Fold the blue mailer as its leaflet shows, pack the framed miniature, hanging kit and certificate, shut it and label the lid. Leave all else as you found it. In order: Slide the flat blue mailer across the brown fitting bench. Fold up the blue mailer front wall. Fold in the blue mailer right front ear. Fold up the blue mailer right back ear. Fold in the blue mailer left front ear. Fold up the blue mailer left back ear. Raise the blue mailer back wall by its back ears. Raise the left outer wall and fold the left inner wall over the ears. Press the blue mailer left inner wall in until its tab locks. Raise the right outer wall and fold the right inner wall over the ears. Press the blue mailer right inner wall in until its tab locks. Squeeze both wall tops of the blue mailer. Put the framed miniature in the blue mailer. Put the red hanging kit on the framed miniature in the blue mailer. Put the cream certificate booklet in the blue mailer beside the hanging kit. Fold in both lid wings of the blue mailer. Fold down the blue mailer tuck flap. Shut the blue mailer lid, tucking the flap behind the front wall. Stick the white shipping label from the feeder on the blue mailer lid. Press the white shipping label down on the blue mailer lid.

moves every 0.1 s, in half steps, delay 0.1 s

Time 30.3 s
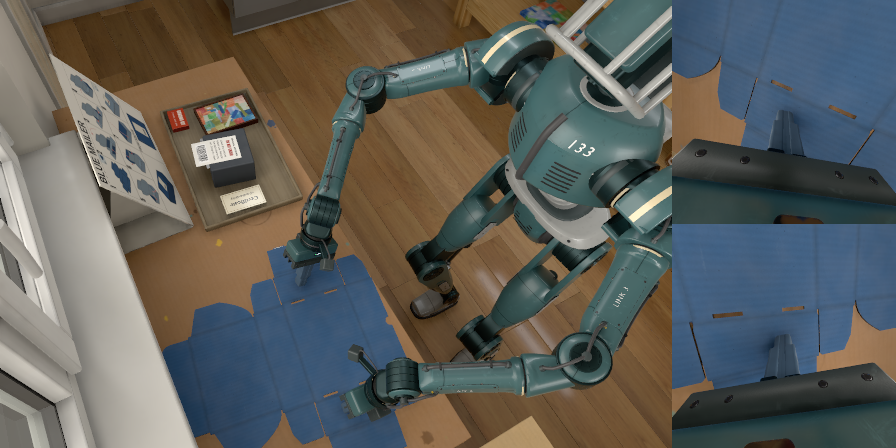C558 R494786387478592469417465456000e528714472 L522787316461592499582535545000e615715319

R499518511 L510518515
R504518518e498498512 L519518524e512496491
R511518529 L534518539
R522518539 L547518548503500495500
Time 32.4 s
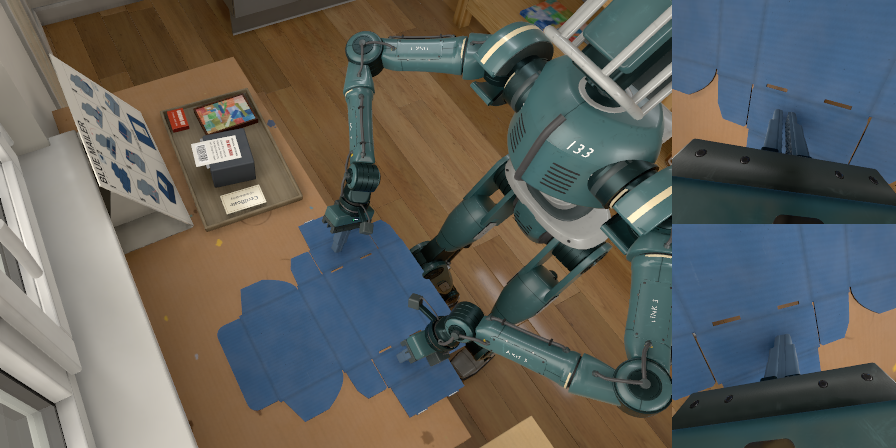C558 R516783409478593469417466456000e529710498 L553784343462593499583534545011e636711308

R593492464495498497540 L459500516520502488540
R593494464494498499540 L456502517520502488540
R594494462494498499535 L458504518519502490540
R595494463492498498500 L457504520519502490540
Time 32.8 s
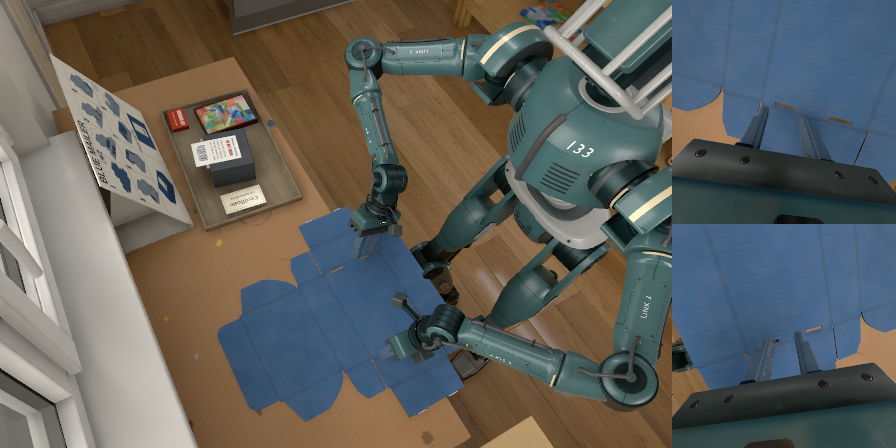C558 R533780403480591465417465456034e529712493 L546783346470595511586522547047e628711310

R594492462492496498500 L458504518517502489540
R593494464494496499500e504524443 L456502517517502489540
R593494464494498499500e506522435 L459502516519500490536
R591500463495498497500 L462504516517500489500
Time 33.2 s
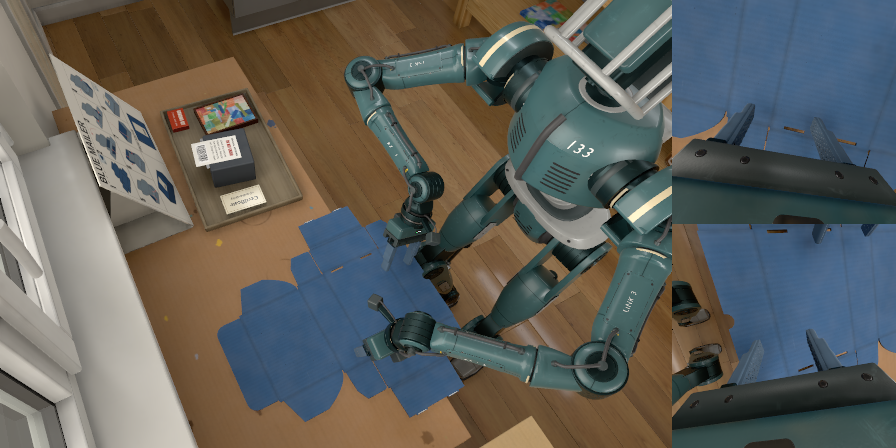C558 R553778395482590460418463456060e529717483 L537783350478594525588508548083e619714316

R575524463495498497500 L475508512511502492500
R547550464 L490512506
R517548473 L500518500
R493530483 L501518498
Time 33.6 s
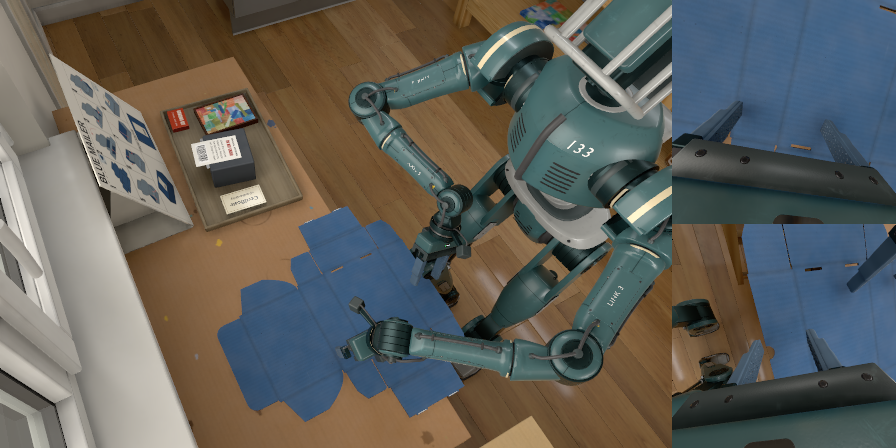C558 R568783387483588457418463457060e533725470 L531785353483593533588499547110e612716321

R479514489 L501518498
R474502488 L500520500
R479474489 L500522500
R475448487
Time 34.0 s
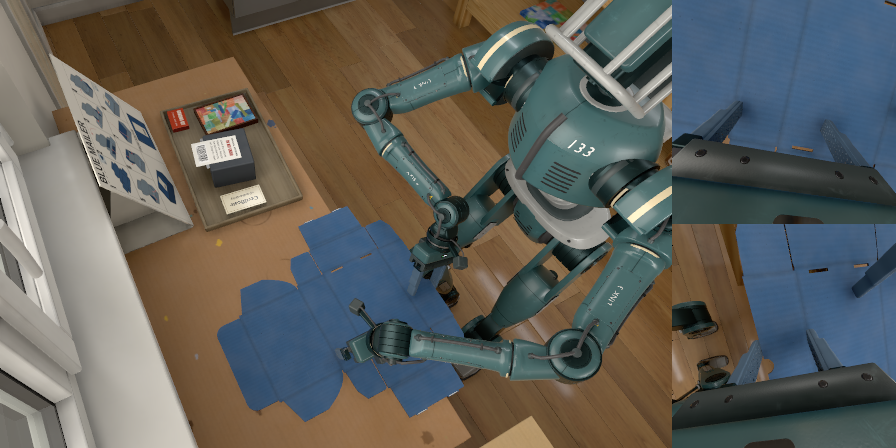C558 R566787384484589457418464456061e533726469 L531786352483593533588500547110e612717322

R468436483
R458440477498500499500
R447456471505500487500
R442474468514502474500 L505522503
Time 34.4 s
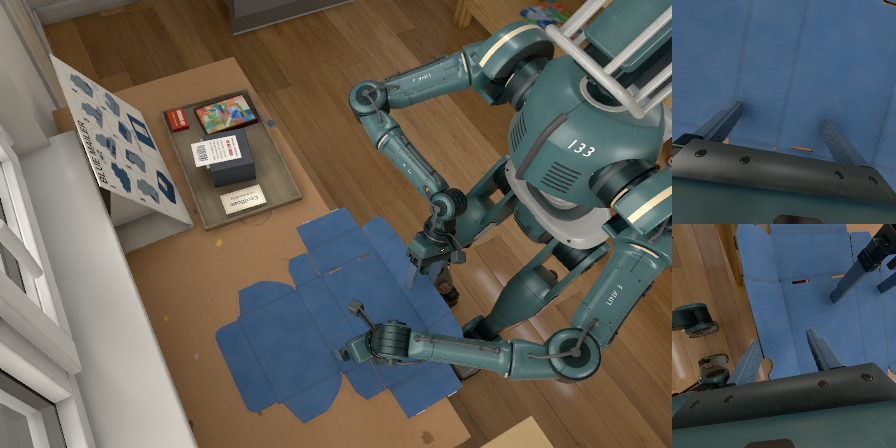C558 R563777383485589457418464455062e531720469 L531786352483593533588500547110e612717322

R438492468518502467500
R440502467516502466500
R442514468514502471500
R446526470511500481500
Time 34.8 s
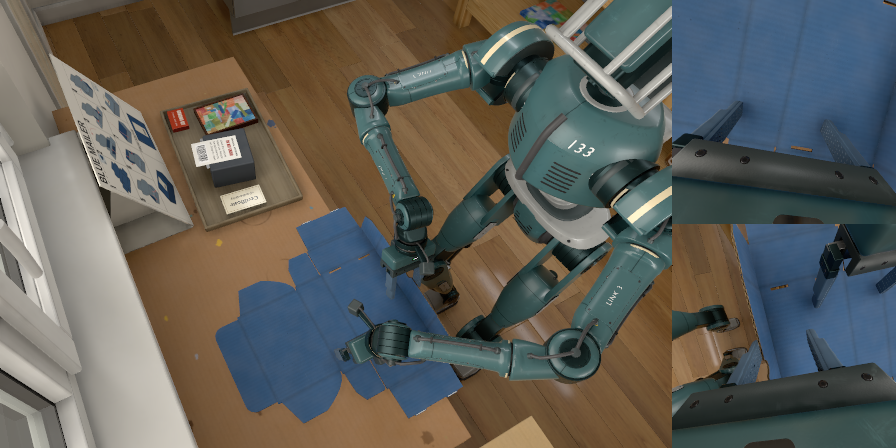C558 R553773377503594467413486453061e530715466 L531786352483593533588500547110e612717322

R449542472506500489500e510510469
R458550477
R474536486
R485522494
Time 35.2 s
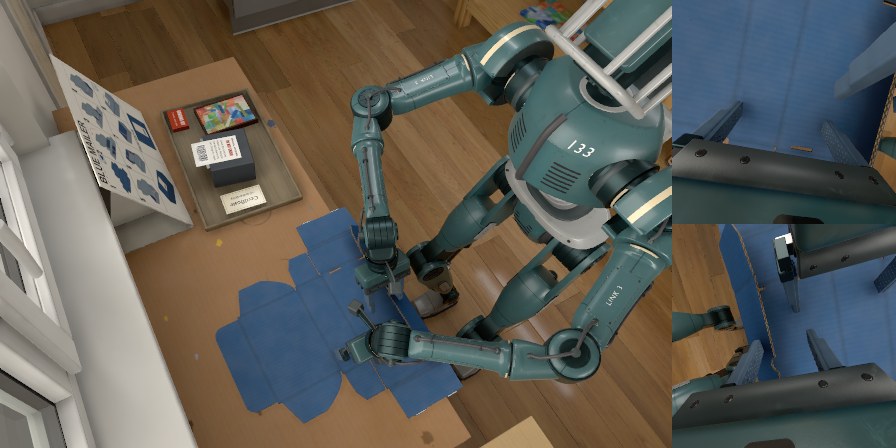C558 R543778372516595474412502453062e532717460 L531786352483593533588500547110e612718322

R496504500 L505522503500500500500
R510484507 Le504500497
R524472515495502509500
R533466523495500509493
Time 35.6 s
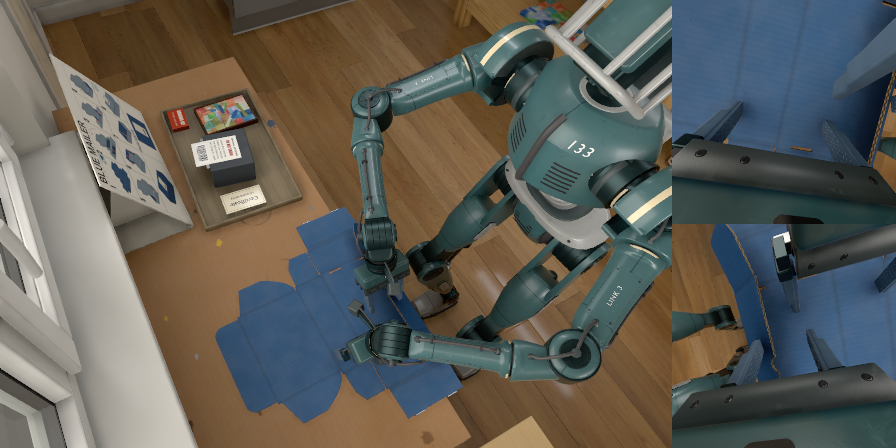C558 R543779372517595474412503452061e531717461 L531786352482592534588500547109e612717322

R531456540501500510500
R523444558508500511500
R514456578510502510500
R508478591512502511500
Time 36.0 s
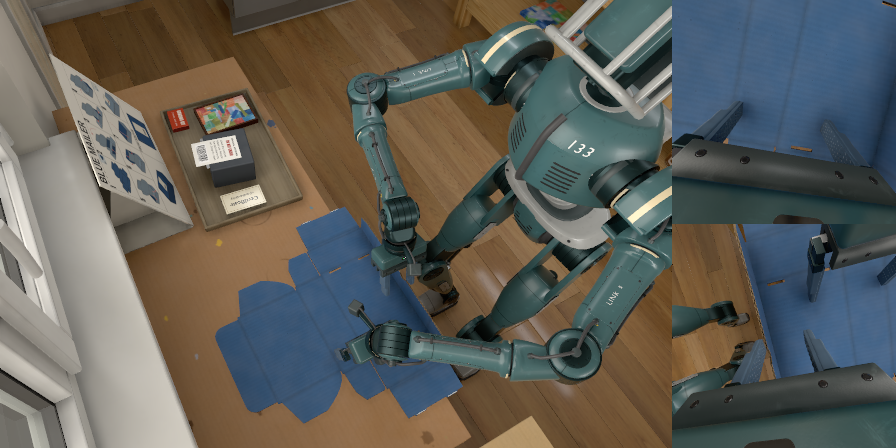C558 R550769380510596475412497453054e529712467 L531786352482592534588500548109e612717322

R503492599512500511500
R503496599511500508500e494478570
R500498600511500508500
R500500600513500509500
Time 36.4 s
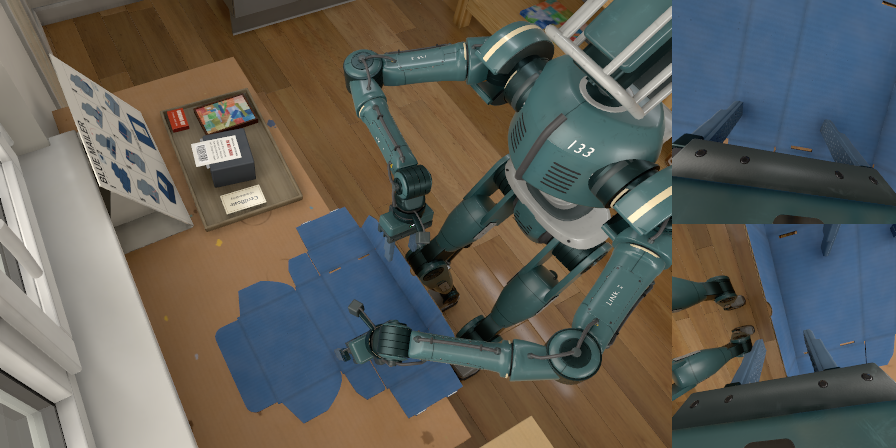C558 R551765400502598482412493453054e526707481 L531786352482592534588500548109e612717322

R501510598513500509500
R501522594513502509500
R500540587512502511500
R497558573508500514500
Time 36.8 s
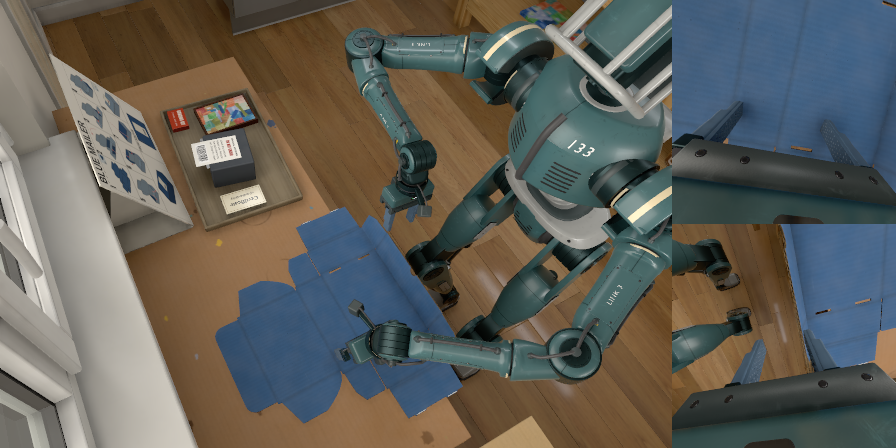C558 R551767420495599490412491453054e528705495 L531786352482592534588500548109e612717322

R487576541498500524500
R483580511487502532500
R488552498487500525500
R495518497
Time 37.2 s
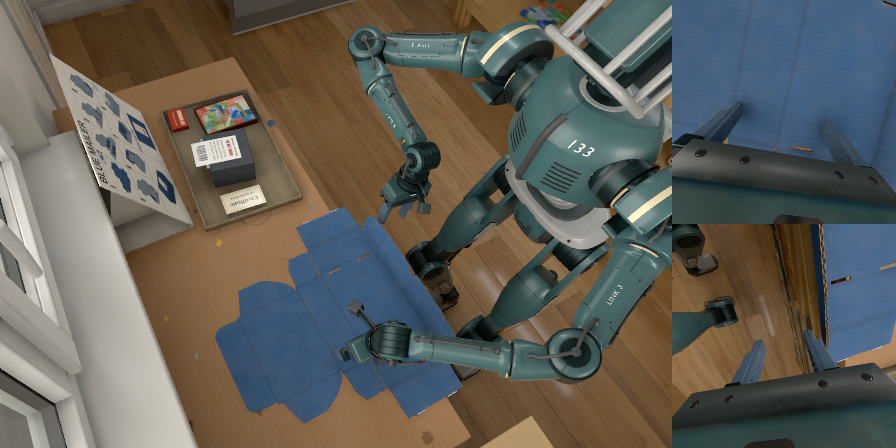C558 R549781430479597489414476454054e531712503 L531786352482592534588500548109e612717322

R496502498499500502500
hold
R495500497500500500500
R477496492497498505500
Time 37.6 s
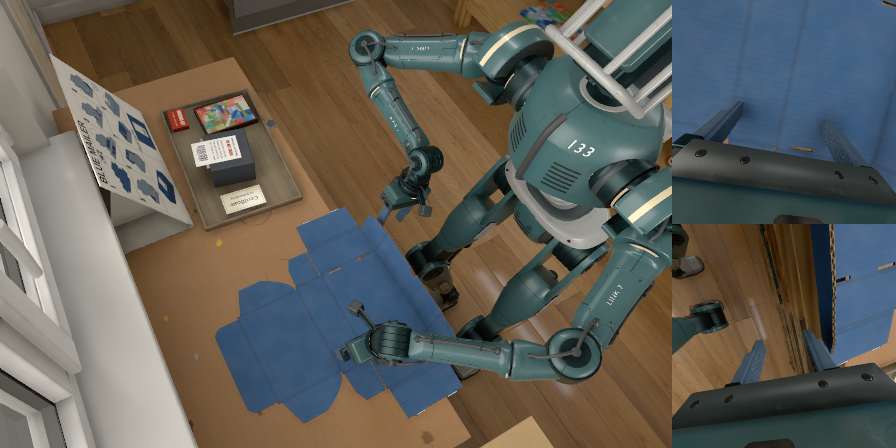C558 R549784430474596486416471455054e531714503 L531786352482592534588500548109e612717322

R457490483495498509500e495484504
R447484469496498507500e491478488
R448478453
R466480436
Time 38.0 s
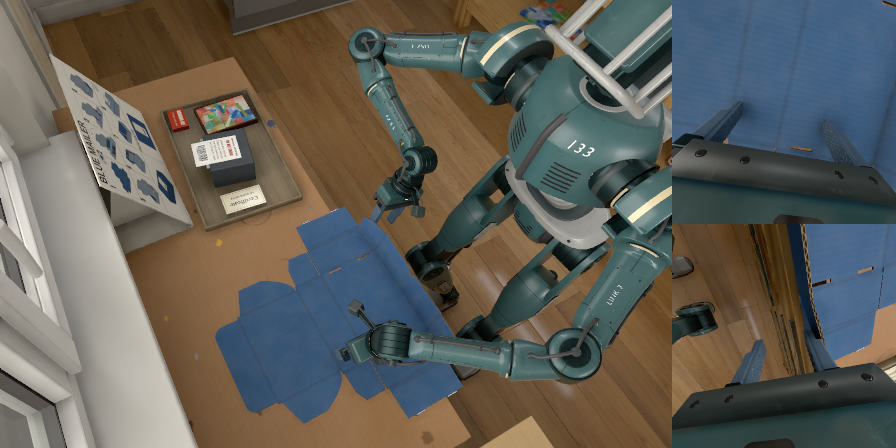C558 R543782428471594484417467455054e531711503 L531786352482592534588500548109e612717322

R491484425500500500497
R517492423
R530496425501500498485
R528500445504500493500
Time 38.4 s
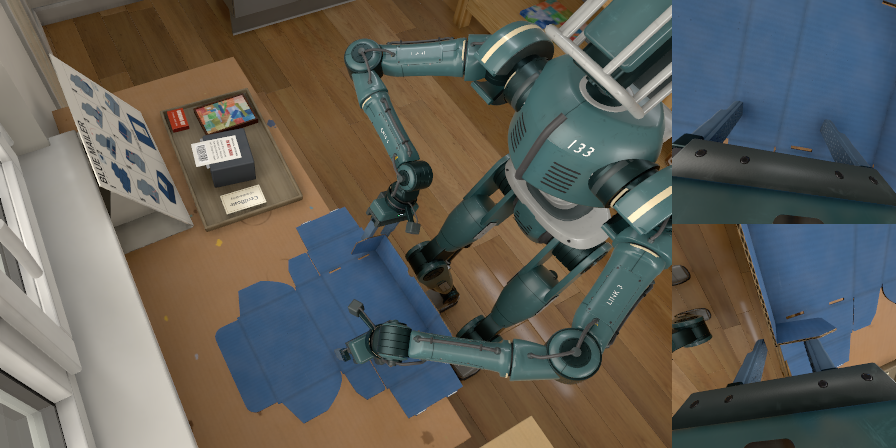C558 R539778412471594484417466455050e528711489 L531786352482592534588500548109e612717322

R524504465507500488480
R516506484509498484500
R510504494509498484482
R505502498506500485500
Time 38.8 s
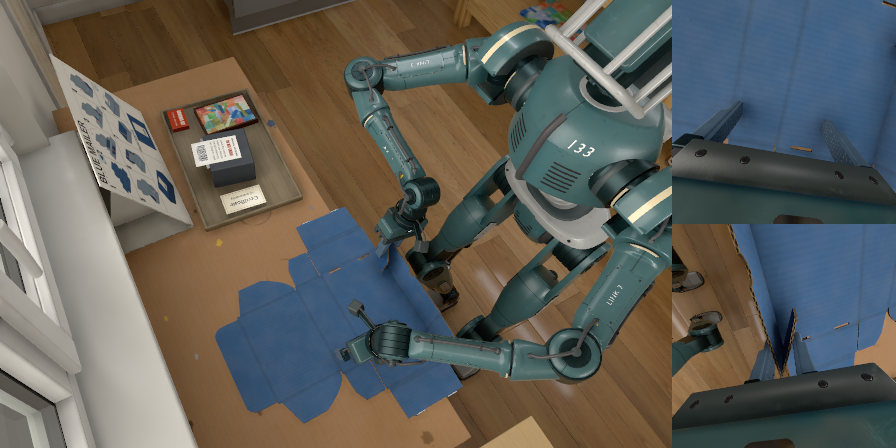C558 R544779404476596487416473454023e528713479 L531786352482592534588500548109e612717322

R502502501504500489500
R500502500503500495497
R500500500501500498509
R498496499499500502500
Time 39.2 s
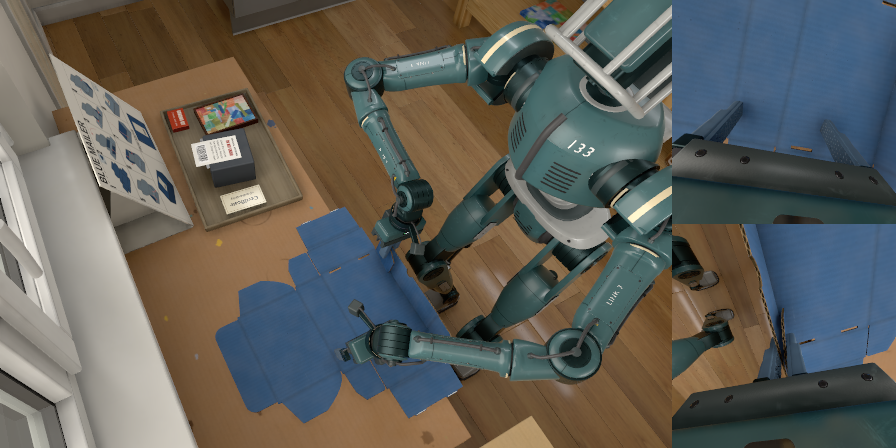C558 R545779404485598491414483452009e528713478 L531786352482592534588500548109e612717322

R494488499497500505516
R494476499498500508500
R497466501497500505505
R501448503e494468503
